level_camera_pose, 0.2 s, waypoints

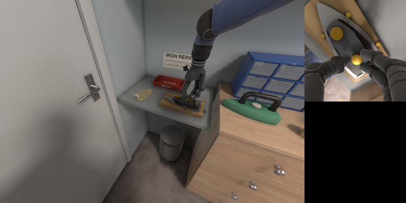R 213 366 511, 0 100 0, 91 0 42, 18, tips 0 -21 176, 15 19 178, -15 21 178. Base. Camera 1302, 0 62 79, 100 0 0
R553591378500600500591500542018t500500500i500500500m500500500 B500500500

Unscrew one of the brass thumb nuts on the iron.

R553591378500600499600500500024t500497500i500503500m500502500
